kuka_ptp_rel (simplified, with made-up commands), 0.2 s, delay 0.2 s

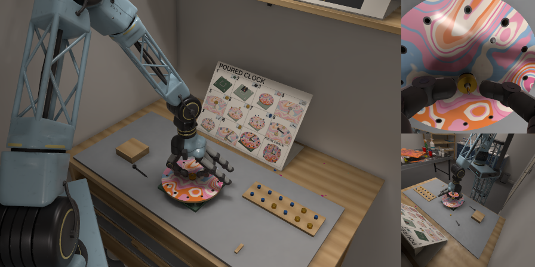R joints -65 40 -32 121 34 26 42, 512 329 924, 9 -6 -99, 83 -54 11, 27, tips 0 -26 158, 30 125 157, 0 24 160, -30 123 158. Torso joints 582. Camera 164 -516 1778, 32 74 -59, 92 -39 2

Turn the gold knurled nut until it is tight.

PTP_REL {A1 7.46, A2 -1.84, A3 7.88, A4 1.17, A5 -5.76, A6 -3.36, A7 -15.53}
GRIP(27.4)
